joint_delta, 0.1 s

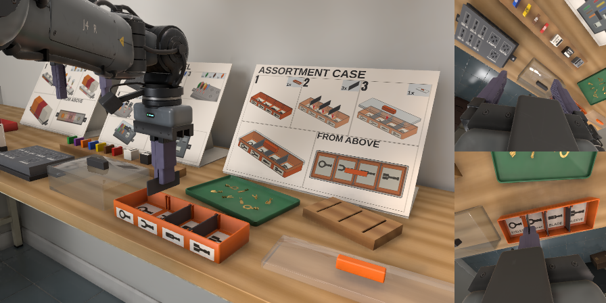R joints -17 6 -19 107 31 -89 1, 312 -192 82, 0 0 -100, -22 -98 0, 1. L joints 5 3 -27 103 16 -108 32, 419 100 193, 0 0 -100, 34 -94 0, 94. Torso joints 678. Base. Camera -142 -516 281, 88 40 -27, 42 -91 2

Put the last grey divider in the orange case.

R498500472484502521513499
